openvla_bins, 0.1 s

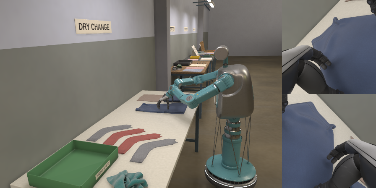R 286 74 2289, 5 96 26, -93 -5 35, 69, tips 15 5 125, 21 89 125, 4 89 125. L 219 133 2121, 5 96 26, 93 5 -35, 69, tips 15 -5 124, 21 -88 126, 4 -89 125. Base. Camera 1539, -5 -96 -26

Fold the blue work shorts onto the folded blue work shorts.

127 130 128 128 128 128 183 128 128 128 128 128 128 128 128 128 128 129 129 128 128 128 184 128 128 128 128 128 128 128 128 128 128 128 128
